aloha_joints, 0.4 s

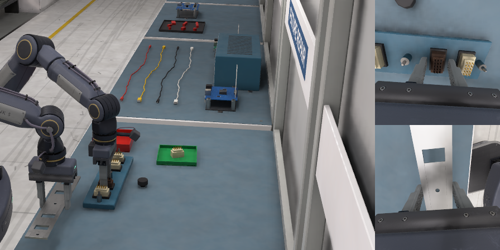R joints 23 -1 18 114 -21 67 -74, 342 -297 90, 0 0 -100, -98 22 0, 53. L joints -36 50 3 73 -19 71 35, 471 -86 45, -1 0 -100, -21 -98 0, 40. Torso joints 417. Camera 470 -1727 886, 13 92 -38, 99 -13 3
[-0.631, 0.880, 0.061, 1.274, -0.337, 1.237, 0.610, 0.36, 0.400, -0.025, 0.315, 1.991, -0.371, 1.163, -1.294, 0.49, 0.417]

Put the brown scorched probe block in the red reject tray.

[-0.630, 0.882, 0.060, 1.279, -0.337, 1.230, 0.612, 0.00, 0.400, -0.026, 0.315, 1.990, -0.370, 1.164, -1.294, 0.40, 0.417]
